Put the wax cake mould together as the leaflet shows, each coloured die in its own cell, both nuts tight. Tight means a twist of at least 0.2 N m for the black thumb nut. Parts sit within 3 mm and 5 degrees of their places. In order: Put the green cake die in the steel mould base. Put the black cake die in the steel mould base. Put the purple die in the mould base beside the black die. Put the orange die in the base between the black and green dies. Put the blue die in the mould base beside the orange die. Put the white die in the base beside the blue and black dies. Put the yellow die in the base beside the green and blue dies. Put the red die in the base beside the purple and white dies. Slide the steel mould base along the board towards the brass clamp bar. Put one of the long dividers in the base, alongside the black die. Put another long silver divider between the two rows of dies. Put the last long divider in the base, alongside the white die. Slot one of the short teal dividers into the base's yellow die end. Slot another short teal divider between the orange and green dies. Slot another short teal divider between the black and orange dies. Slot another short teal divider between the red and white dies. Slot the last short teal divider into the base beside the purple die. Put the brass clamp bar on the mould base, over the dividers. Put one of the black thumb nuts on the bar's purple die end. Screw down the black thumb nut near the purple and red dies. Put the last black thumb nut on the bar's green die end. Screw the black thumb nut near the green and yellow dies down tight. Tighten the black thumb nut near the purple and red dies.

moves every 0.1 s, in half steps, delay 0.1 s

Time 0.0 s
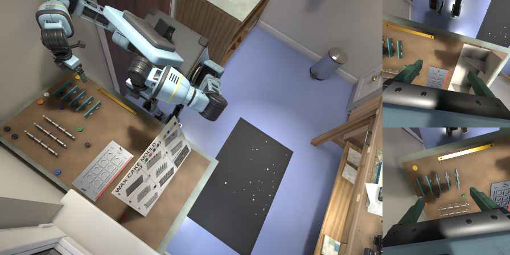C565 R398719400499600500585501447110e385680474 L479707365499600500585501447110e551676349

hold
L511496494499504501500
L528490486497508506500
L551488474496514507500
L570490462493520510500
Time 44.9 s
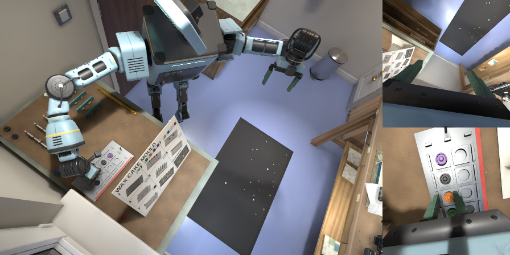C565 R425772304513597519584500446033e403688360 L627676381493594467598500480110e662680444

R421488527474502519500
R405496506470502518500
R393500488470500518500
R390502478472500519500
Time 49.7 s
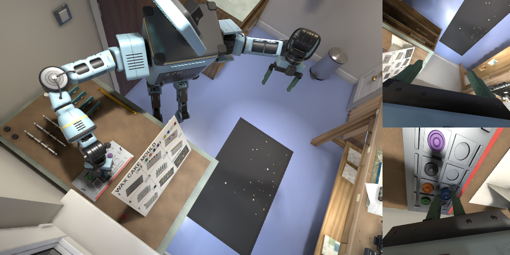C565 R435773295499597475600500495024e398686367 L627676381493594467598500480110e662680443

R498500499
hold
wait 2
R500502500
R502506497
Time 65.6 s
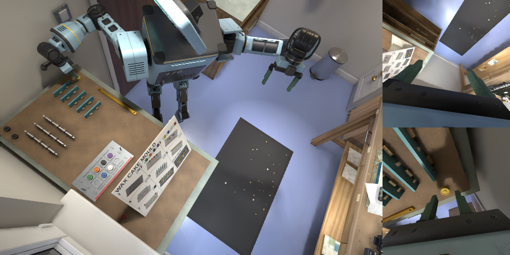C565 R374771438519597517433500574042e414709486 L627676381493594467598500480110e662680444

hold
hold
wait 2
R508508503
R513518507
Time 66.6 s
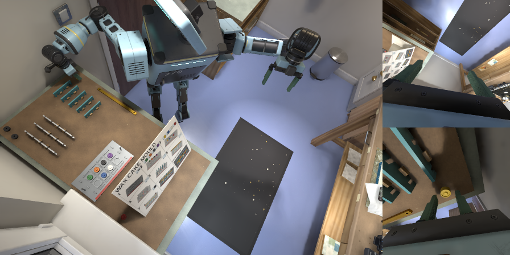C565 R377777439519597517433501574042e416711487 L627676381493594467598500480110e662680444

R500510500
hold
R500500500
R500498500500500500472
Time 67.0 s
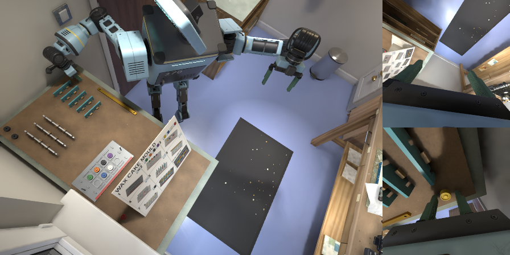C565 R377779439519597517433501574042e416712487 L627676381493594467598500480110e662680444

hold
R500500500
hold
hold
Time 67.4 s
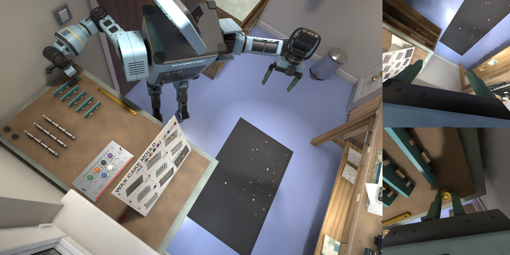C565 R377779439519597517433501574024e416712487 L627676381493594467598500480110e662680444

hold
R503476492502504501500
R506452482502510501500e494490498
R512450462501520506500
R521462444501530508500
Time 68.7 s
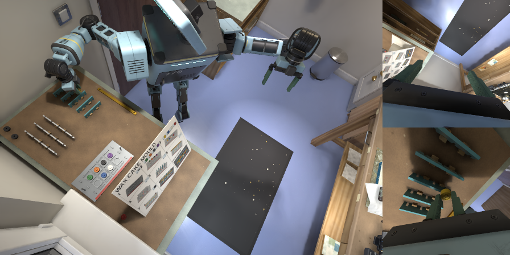C565 R388767407512599509486493599024e405717476 L627677381493594467598500480110e662680444

R523502430501538506500
R523502433499538504500
R523500433498536506500
R522500432498536506500
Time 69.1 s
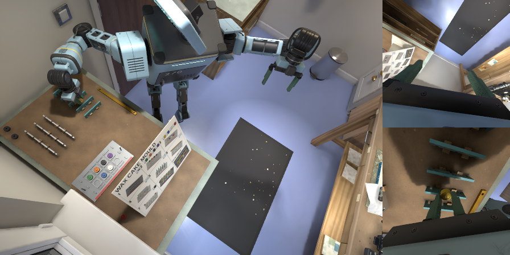C565 R393767392510599506514493599024e398721466 L627676381493594467598500480110e662680444

R523500430498538506500
R523500430497538505500e471504440
R523500433497538505500e469488443
R523500433498538503500e471490437
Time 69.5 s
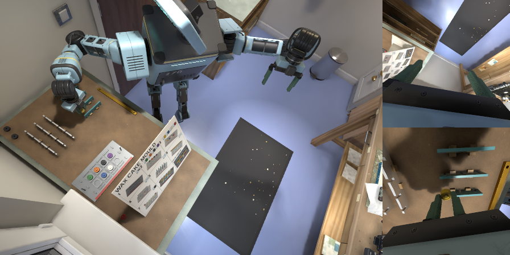C565 R398767376506600501541496591024e391724453 L627676381493594467598500480110e662680444

R523500433498538503500
R523498430497536505500
R523500430495536504500
R523500433496538502500
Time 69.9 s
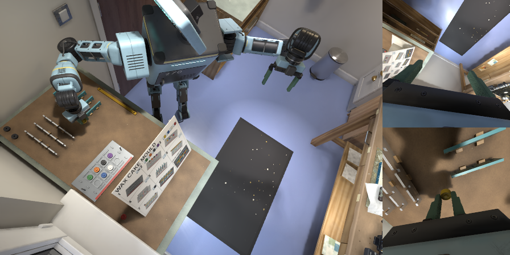C565 R403767361502600498565500576024e386723439 L627676381493594467598500480110e662680444

R523500433496538502500
R523500430496538502500
R523500430494536501500
R522498432493536503500
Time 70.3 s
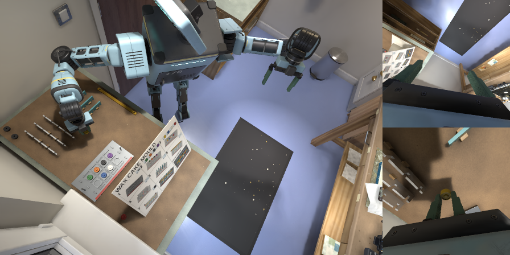C565 R408768346500600495584503554024e383721423 L627676381493594467598500480110e662680444

R523498433493538503500
R524498431493538500500
R522500432493536500500
R522500432494536501500
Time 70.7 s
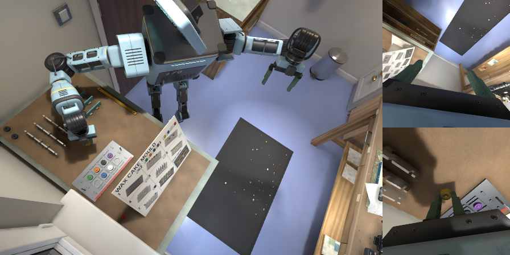C565 R413768331496599490596507529024e382716408 L627676381493594467598500480110e662680444

R523500430493538500500
R523498430491538499500
R523498433491536499500
R524498431491536499500
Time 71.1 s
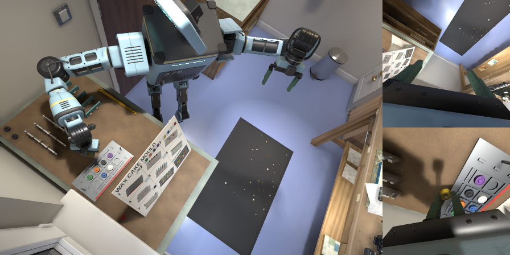C565 R418768316493599486600508501024e384704392 L627676381493594467598500480110e662680444

R524500431492536497500
R524500431492536497500
R524502431491536499500
R523504433491536499500
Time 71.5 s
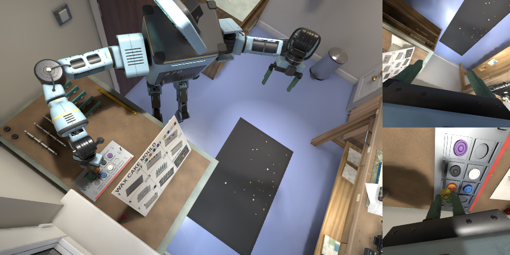C565 R423768301490598483596506473024e392687375 L627676381493594467598500480110e662680444

R522508435491536496500
R521514439491532496500
R517520453492522497500
R511522471496514499500
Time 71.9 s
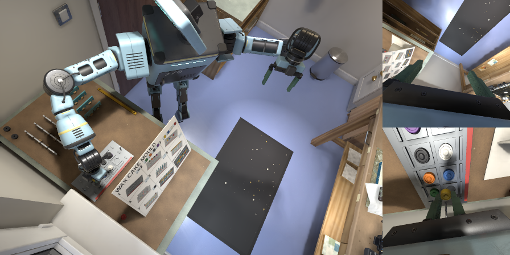C565 R427770287487597480586501450024e404681361 L627676381493594467598500480110e662680444

R505514486497508500500
hold
hold
hold
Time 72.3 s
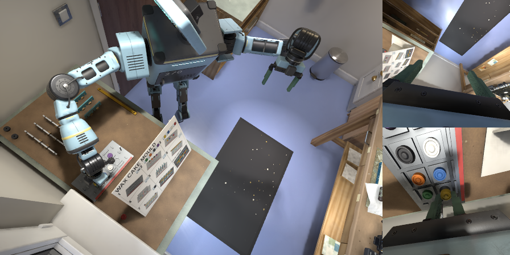C565 R428773284486597479584500445024e408681357 L627676381493594467598500480110e662680444

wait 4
R499502502
R500504503
R500508503
R499510502
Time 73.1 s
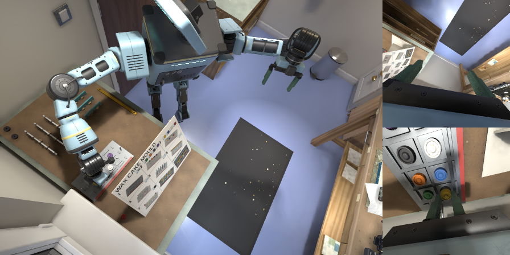C565 R428773285486597479584500446024e408681357 L627676381493594467598500480110e662680444

R500512500
R500512500
R500510500
R500506500
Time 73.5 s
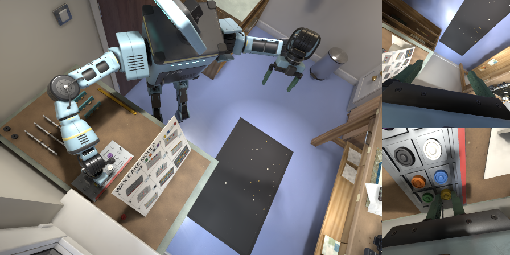C565 R428776285486597479584500446024e409682356 L627676381493594467598500480110e662680444

hold
hold
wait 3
R500500500500500500510
R500500500500500500509
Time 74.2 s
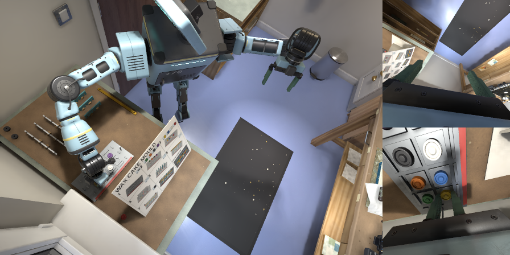C565 R428776285486597479584500446024e409682356 L627676381493594467598500480110e662680444

hold
R500500500
R502494504
R506480512
R512474521500500500521
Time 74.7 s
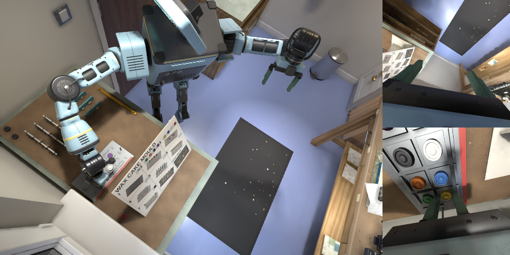C565 R428776285486597479584500446033e409682356 L627676381493594467598500480110e662680444

R520480531
R520482531500490500500e478498521
R512476514499474502500e477504523
R507474500497456505500e482502519
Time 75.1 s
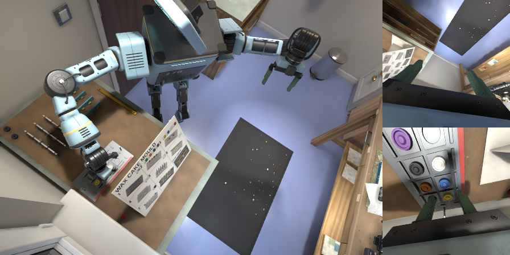C565 R432771291486597478586500448054e405680360 L627676381493594467598500480110e662680444

R508480496496438509500
R509486494495428511500
R509492494493424513500
R509496494490422515500
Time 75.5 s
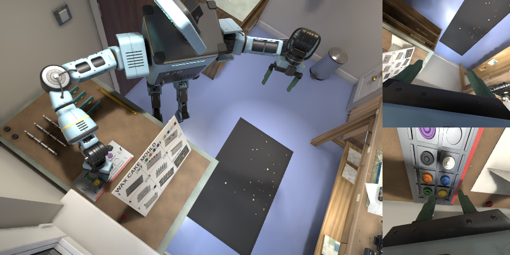C565 R434766290492595471599505489054e400681365 L627676381493594467598500480110e662680444

R509498494487424518500
R511500495486424520500
R509498494485424521500
R509498494484426523500
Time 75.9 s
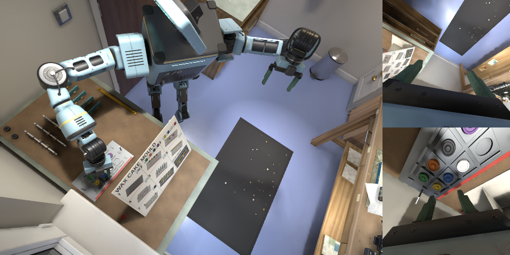C565 R436766289500592460588519544054e397682369 L627676381493594467598500480110e662680444

R509498494481428526500
R510500497480428528500
R511498495479430529500
R509496494478432531500e487514515
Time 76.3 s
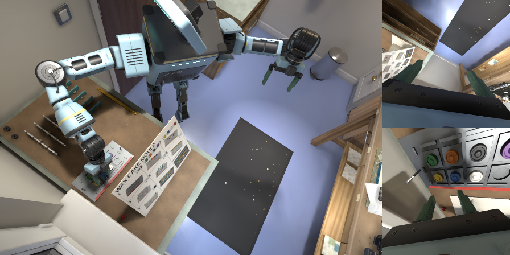C565 R438766288509587451547540579054e394684372 L627676381493594467598500480110e662680444

R509498494476432534500
R508498496474432536500
R508498496473434535500
R511496495472436536500
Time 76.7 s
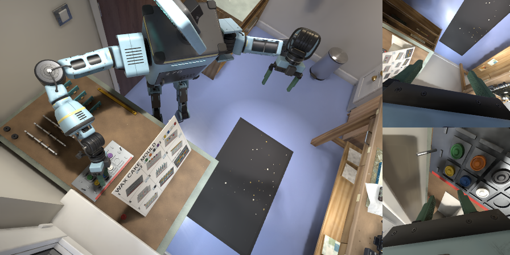C565 R440765287515580442491559580054e392687375 L627676381493594467598500480110e662680444

R511496495469438540500
R509498494468440541500
R508498496467442543500
R510496497466444544500
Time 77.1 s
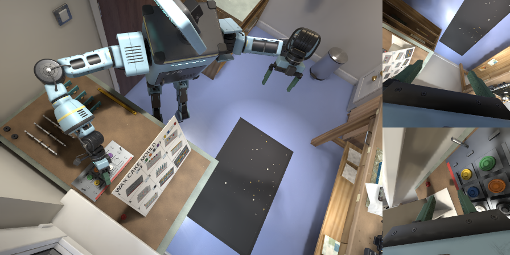C565 R443764286523572434440564549054e390688377 L627676381493594467598500480110e662680444

R510496497466446544500
R511498495465448546500
R509500494463450548500
R508502496462452546500
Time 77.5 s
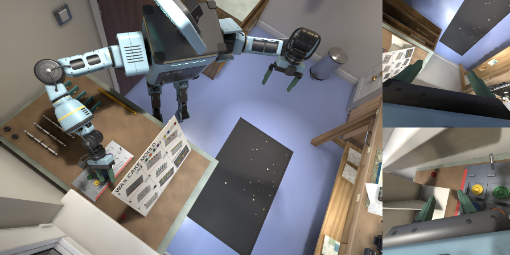C565 R445764285529562427410544502054e390690378 L627676381493594467598500480110e662680444

R508504496462456546500
R507508497468466541500
R506512499477476528500
R507514487487486515500
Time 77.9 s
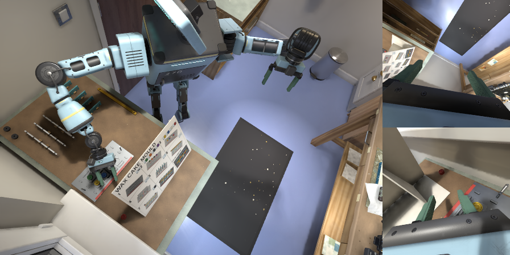C565 R447765284534553422407507464054e389693378 L627676381493594467598500480110e662680444

R508516469494494505500
R512516452
R514518446
R515516442
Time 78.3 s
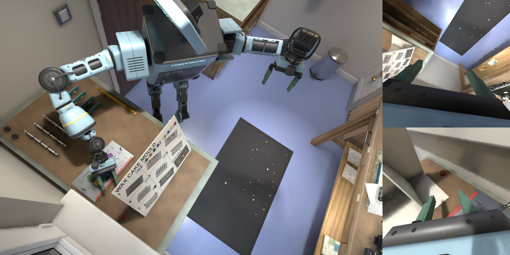C565 R448768278535550421409498458054e393694372 L627676381493594467598500480110e662680444

R515518442e546502447
R513516448e544500453
R511512457e536502464
R505510472
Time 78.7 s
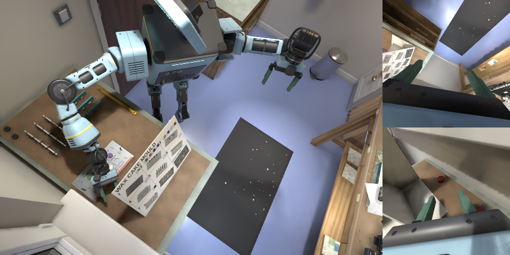C565 R451772266536550421409498458054e402695361 L627676381493594466598500480110e662679444

hold
hold
hold
R500500500
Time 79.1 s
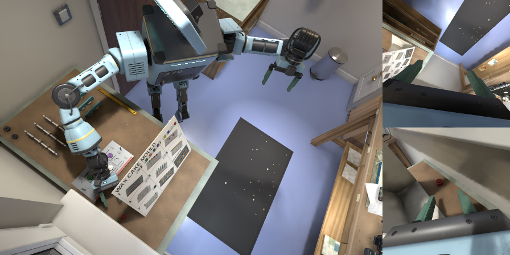C565 R452773262535551421409498458054e405696358 L627676381493594467598500480110e662680444

hold
hold
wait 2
R508504489
R516506477499500502500e527498475
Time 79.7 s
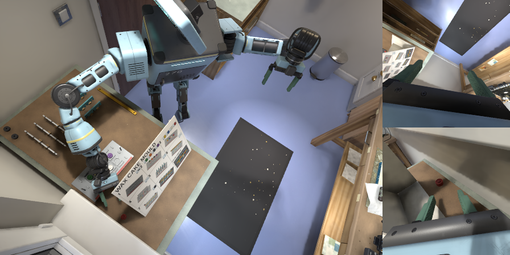C565 R452773262535551421409498458054e405696358 L627676381493594467598500480110e662680444

R520508472e537494470
R521506471499500502500e537494472
R521508474500500503500e537498472
R520508475e537500472
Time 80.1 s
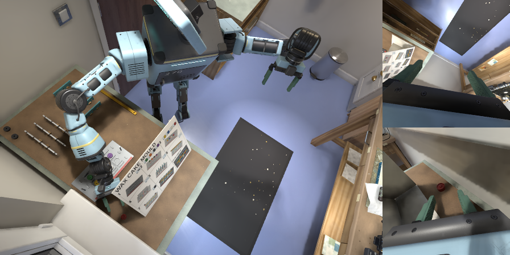C565 R457775256535551421409497458054e412695352 L627676381493594467598500480110e662679444

R521506474499500502500
R524504473499502502500
R523508477499504502500
R525508479499504502500
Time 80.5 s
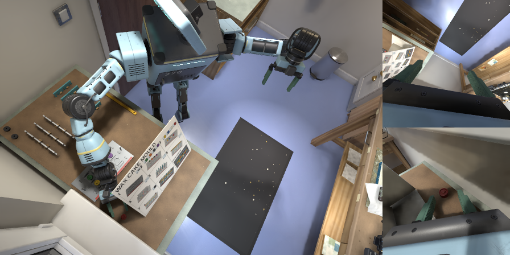C565 R462776250534551421409496459054e420696347 L627676381493594467598500480110e662680444

R523508482
R519504484499502502500
R510502490
hold
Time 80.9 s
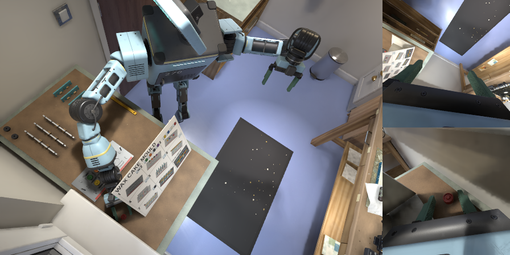C565 R466777246532550420408494460054e427697343 L627676381493594467598500480110e662680444

hold
R499500502
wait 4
R501502498
R502502497500502500500
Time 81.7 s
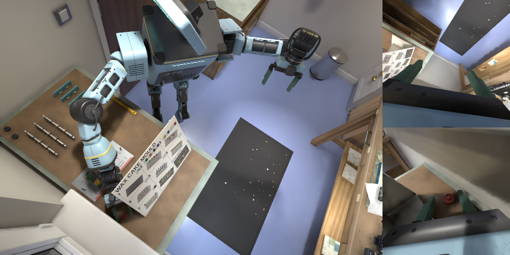C565 R466777246531550420408494461054e428697343 L627676381493594467598500480110e662680444

R505504496
R505504496
R502504497502500501500
hold
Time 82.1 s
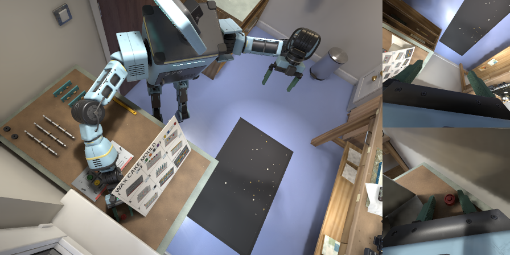C565 R467778246531551419408494461054e429698342 L627676381493594467598500480110e662680444

R500500500
R500500500500500500460
R500500500
hold
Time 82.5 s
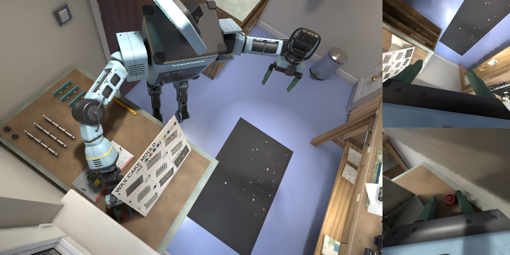C565 R467778245531551420408494461040e430697342 L627676381493594467598500480110e662680444

hold
hold
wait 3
R495496504
R491490509
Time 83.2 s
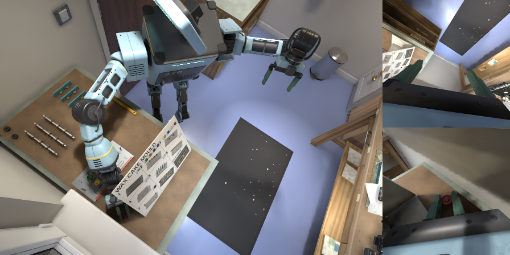C565 R467778246531551420408494461024e430698342 L627676381493594467598500480110e662680444

R486490512498498499500
R484494516
R481494516501496498500
R482492514
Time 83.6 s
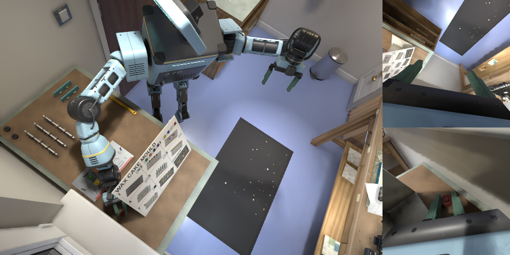C565 R464776248532551420408494460024e426696344 L627676381493594467598500480110e662680444

R481496516501496498500
R478494516
R469492527501496498500e465490522
R457488536501494498500e453486531
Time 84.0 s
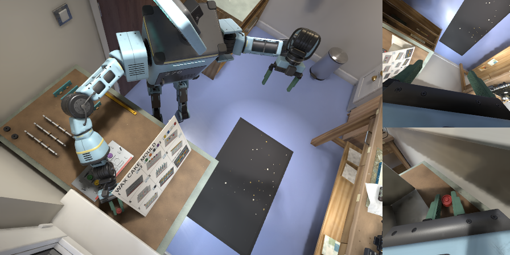C565 R459775252534551421409496458024e419695347 L627676381493594467598500480110e662680444

R447486543501492496500e441488544
R444488551502490497500e436494552
R454484558502488497500e436490558
R467486567503484500500e446488552
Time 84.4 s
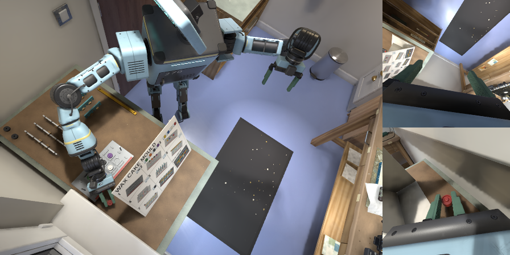C565 R448772262540551424412498452024e407693356 L627676381493594467598500480110e662679444

R483486572503482500500e454480551
R495488573503480500500
R503488571502480501500
R505492572502480501500
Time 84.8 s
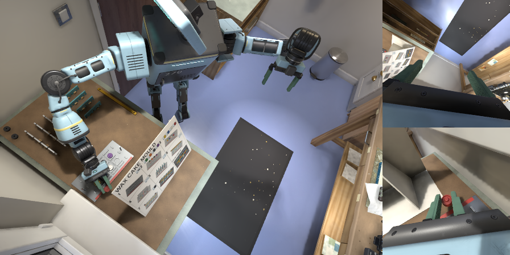C565 R445769278550552431419500441024e397689368 L627676381493594467598500480110e662680444

R509492570502480501500
R510494569500480500500
R508498567500480500500
R508502567500480500500
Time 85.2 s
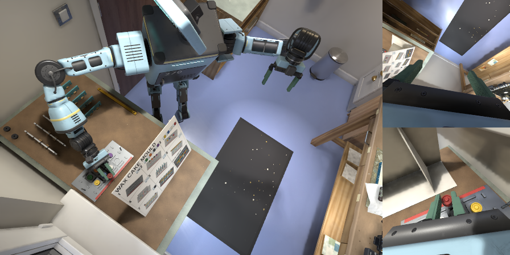C565 R447768294560553439429500430024e392684375 L627676381493594467598500480110e662680444

R510504569498480499500
R509508566498480499500
R508514555498484499500
R505518538498490499500
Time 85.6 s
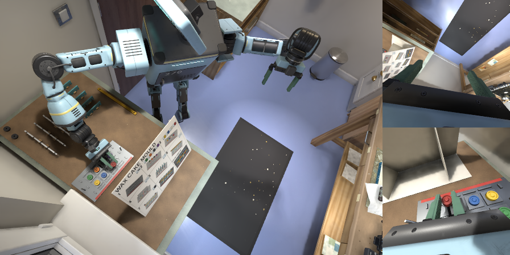C565 R449769308568551448440500420024e391679378 L627676381493594467598500480110e662680444

R503514520
R501504506500498500500
hold
hold
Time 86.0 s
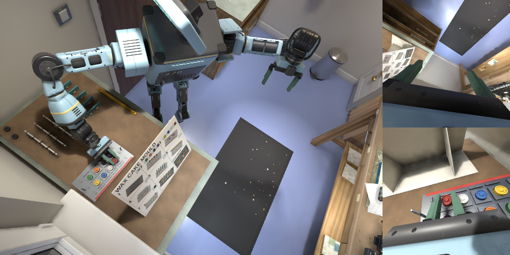C565 R449771312570551450442500418024e391680379 L627676381493594467598500480110e662680444

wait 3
R502502501
R505504503
R507506505
R507506505
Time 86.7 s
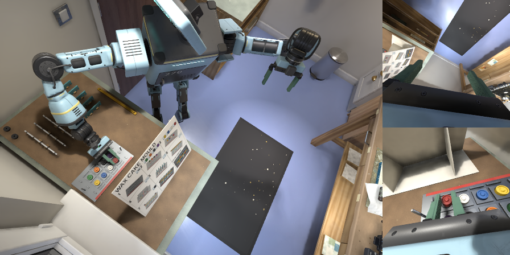C565 R450772312570551450442500418024e390680379 L627676381493594467598500480110e662680444

R504508505
R502510501
R498512499
R498512499
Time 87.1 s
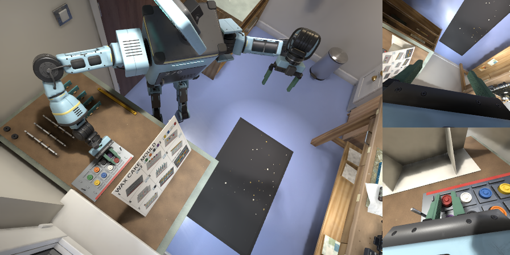C565 R451774313570551450442500418024e390683380 L627676381493594467598500480110e662680444

R500512500
hold
hold
hold
